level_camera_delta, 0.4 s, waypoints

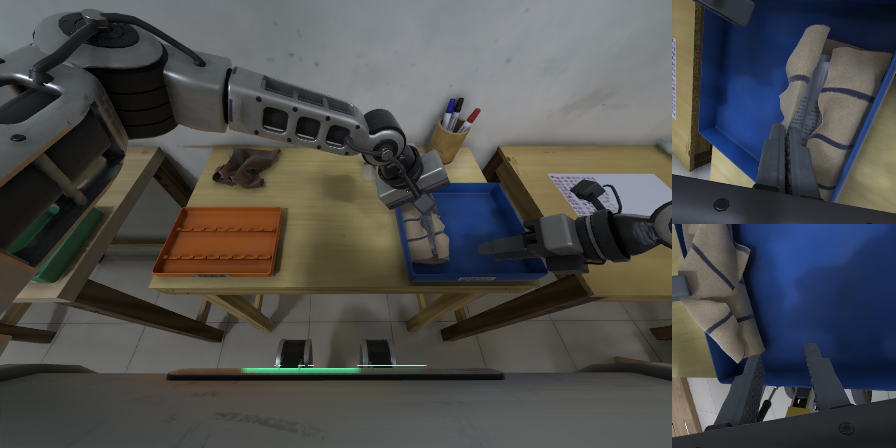R 292 374 189, -48 84 26, 87 50 0, 38. L 191 361 281, 62 78 0, -78 62 0, 2. Base. Head 0 56. Camera 444, 0 83 56, 100 0 0

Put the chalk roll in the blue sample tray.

R500500500 L496501501500500497498 E499499
